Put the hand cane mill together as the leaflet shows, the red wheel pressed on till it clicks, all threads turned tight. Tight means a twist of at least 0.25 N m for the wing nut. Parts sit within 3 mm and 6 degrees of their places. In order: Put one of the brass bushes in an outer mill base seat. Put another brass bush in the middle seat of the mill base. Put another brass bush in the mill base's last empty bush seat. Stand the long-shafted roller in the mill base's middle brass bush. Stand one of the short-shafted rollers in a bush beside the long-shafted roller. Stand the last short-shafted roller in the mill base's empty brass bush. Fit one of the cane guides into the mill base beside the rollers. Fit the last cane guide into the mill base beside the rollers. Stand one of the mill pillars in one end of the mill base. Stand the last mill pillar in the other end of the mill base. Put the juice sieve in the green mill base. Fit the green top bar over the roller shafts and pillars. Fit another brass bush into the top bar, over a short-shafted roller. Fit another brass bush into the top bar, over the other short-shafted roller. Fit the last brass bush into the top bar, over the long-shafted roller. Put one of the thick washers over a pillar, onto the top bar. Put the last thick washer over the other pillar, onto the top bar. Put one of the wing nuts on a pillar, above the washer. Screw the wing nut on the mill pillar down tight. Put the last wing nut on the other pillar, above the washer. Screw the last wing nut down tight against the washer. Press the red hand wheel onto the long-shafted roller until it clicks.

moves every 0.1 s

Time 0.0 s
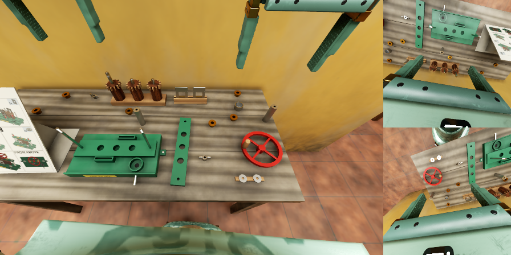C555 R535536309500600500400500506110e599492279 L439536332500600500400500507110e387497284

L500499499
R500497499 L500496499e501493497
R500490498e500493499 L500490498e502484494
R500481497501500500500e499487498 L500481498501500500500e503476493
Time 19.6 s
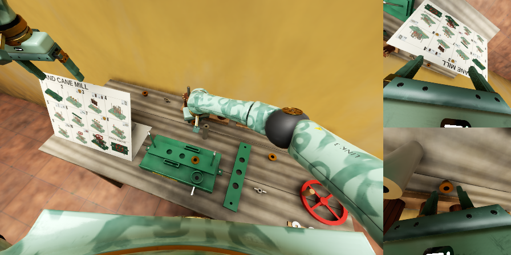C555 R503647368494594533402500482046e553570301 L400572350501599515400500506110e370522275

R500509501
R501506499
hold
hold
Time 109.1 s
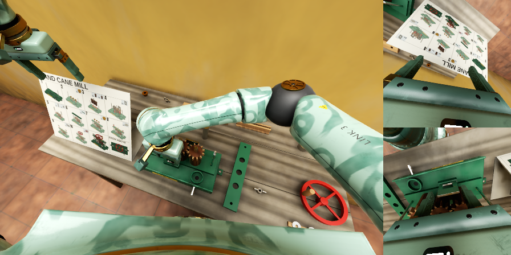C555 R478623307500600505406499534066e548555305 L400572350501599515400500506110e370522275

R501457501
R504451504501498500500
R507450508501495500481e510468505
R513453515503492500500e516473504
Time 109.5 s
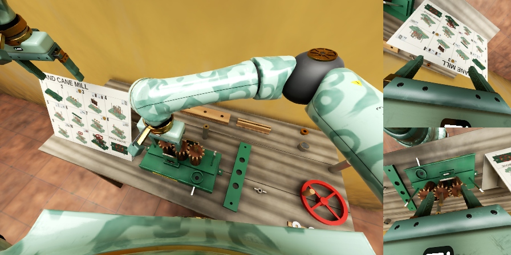C555 R480602310500600507404498529051e551541308 L400572350501599515400500506110e370522275

R520460521505488500500
R525475526506485499500
R527491530506484499500
R527504531506484500500
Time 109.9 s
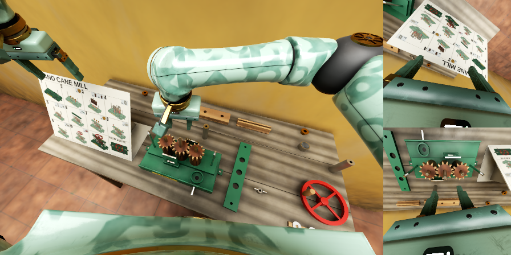C555 R491593321497599515400496507047e562536309 L400571350501599515400500506110e370522275

R527512531507484500500
R528517530507483500500
R527519529507483500500e529530491
R527522529507483500500
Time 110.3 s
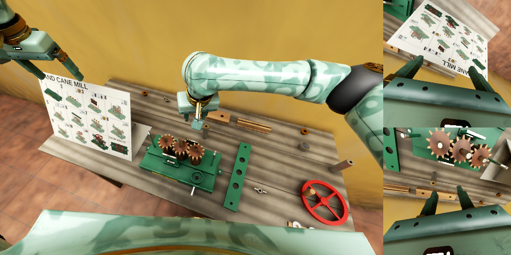C555 R503601334492597524402497481047e576546306 L400572350501599515400500506110e370522275

R527526529507484500500
R526532528507485500500
R522536525506486500500
R515536516504490500500
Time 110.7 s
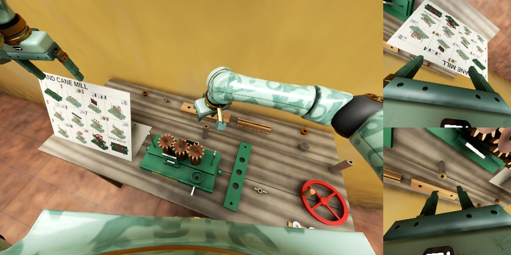C555 R513615346486594530408499460047e585559300 L400572350501599515400500506110e370522275

R508532508503495500500
R503523503502498500500
R500514501
R499507499500500500500
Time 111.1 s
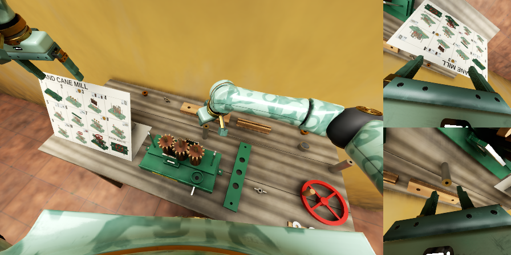C555 R514624348485594532410500457047e586565297 L400572350501599515400500506110e370522275

R500504499
hold
hold
hold
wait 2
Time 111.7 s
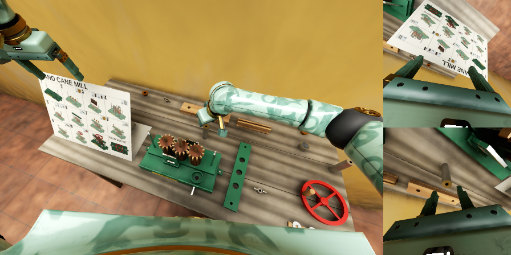C555 R514625347485594532410500457047e586566297 L400572350501599515400500506110e370522275

R499506500500500500492
R498514499499500500500
R498519499
R499519500
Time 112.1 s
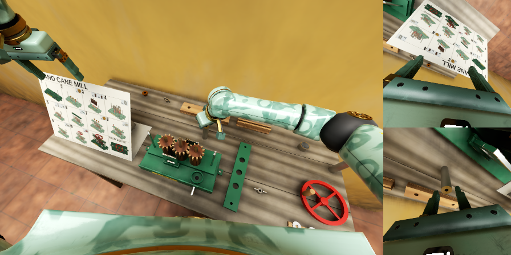C555 R514631348485594531410500457039e584569296 L400572350501599515400500506110e370522275

R499517499
R500514499
R501508499
hold
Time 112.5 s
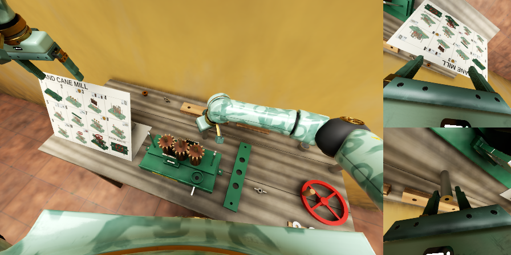C555 R514636347485594531410500457039e583572295 L400572350501599515400500506110e370522275

hold
R500499500500500500482
hold
hold
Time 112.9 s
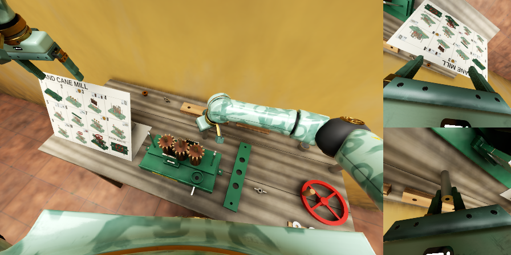C555 R514636347485594531410500457024e583572295 L400572350501599515400500506110e370522275

hold
R500498499
R499489499500500500496
R497479499
R488468496
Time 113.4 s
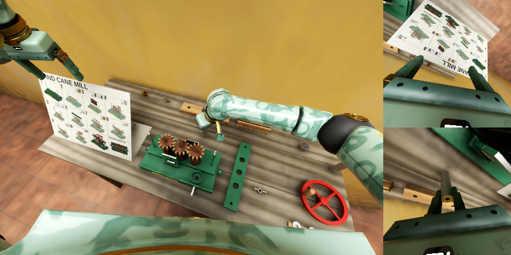C555 R513630347485594530410500457025e583570296 L400572350501599515400500506110e370522275

R478459492
R469458489
R464460487
R462462486
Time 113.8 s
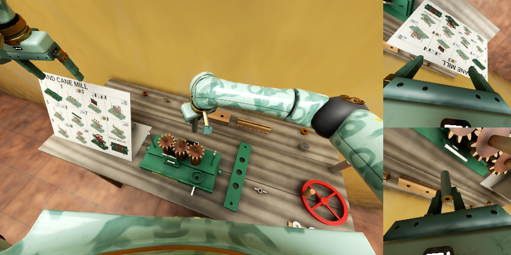C555 R499613342486594530410500457025e577562302 L400572350501599515400500506110e370522275

R461464486
R461465486501499500500
R461466486
R460466485
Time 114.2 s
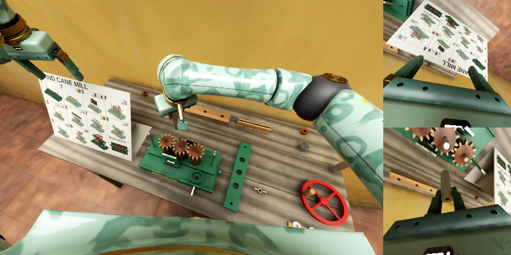C555 R482598336486594531410501457025e563552307 L400572350501599515400500506110e370522275

R460467485
R459469484500500501500
R459473484
R465487487
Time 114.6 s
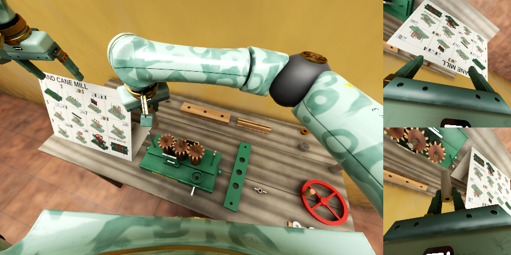C555 R464586330485594531410500457025e546542307 L400572350501599515400500506110e370522275

R474502490
R487510494
R497510498
R501506500
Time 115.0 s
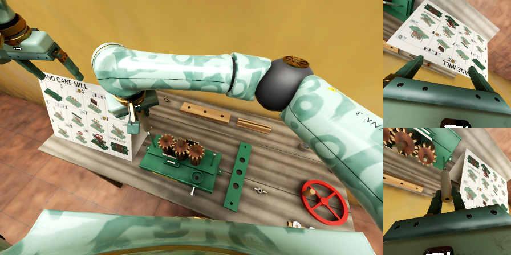C555 R459590328485594531410500457025e539543306 L400572350501599515400500506110e370522275

R501503500
hold
R500500499
hold
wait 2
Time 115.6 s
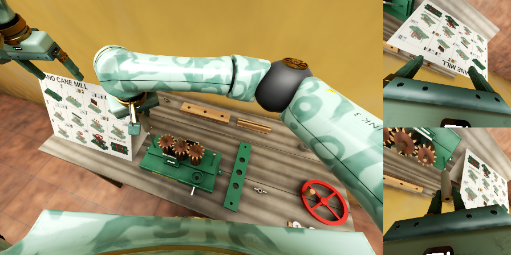C555 R459591328485594531410500457025e539544306 L400572350501599515400500506110e370522275

R499502499
R498505499
R499506500
R500506500
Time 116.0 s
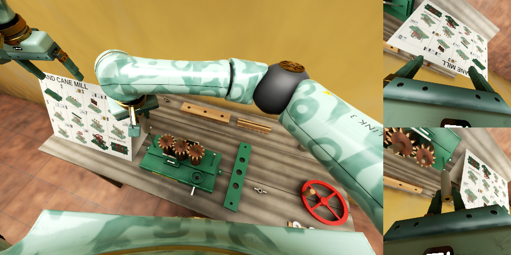C555 R459593328485594531410500457025e539545306 L400572350501599515400500506110e370522275

R500506500
R500506499
hold
hold
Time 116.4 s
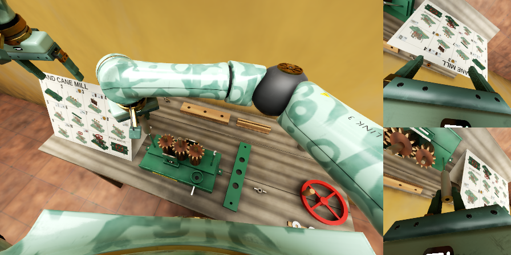C555 R459594328485594531410500457024e538546306 L400572350501599515400500506110e370522276

hold
R500498500
R500492499500500500500
R500492499
R501496499
